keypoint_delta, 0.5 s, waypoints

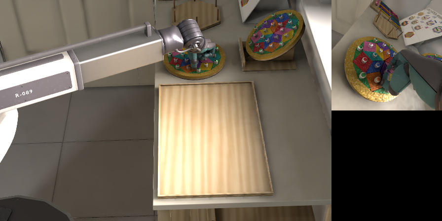R 54 1141 1437, 1 100 0, 35 0 94, 0, tips 18 35 104, 19 60 105, 6 34 77, -9 29 71, -17 31 62. Camera 1154, -3 68 73, 100 4 0

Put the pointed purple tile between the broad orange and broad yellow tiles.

R499492500499500495503500504t500493500i499506500m500501505r500501503l499501504
